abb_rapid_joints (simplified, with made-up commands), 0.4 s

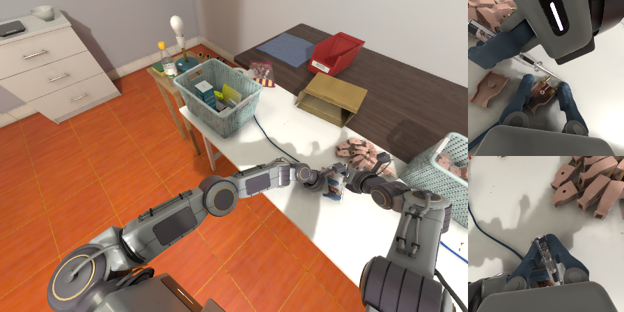R joints 106 -8 -41 44 -56 2 -153, 633 -154 44, 58 44 -68, 42 -88 -21, 0. L joints 87 -16 47 29 -10 -26 117, 558 -165 15, 33 -82 -47, -93 -37 0, 38. Torso joints 252. Base. Camera 216 37 559, 42 28 -87, 55 -83 0
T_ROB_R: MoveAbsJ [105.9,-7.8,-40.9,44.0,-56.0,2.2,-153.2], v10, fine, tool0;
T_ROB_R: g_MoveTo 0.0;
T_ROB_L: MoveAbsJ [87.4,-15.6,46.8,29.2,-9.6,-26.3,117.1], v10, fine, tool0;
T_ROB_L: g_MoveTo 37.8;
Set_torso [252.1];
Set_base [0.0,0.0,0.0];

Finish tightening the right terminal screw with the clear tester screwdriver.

T_ROB_R: MoveAbsJ [99.6,0.5,-37.8,22.3,-58.8,-14.3,-146.1], v300, fine, tool0;
T_ROB_L: MoveAbsJ [87.3,-15.6,46.7,29.2,-9.5,-26.3,117.1], v10, fine, tool0;
T_ROB_L: g_MoveTo 28.6;
Set_base [0.0,-0.1,0.0];
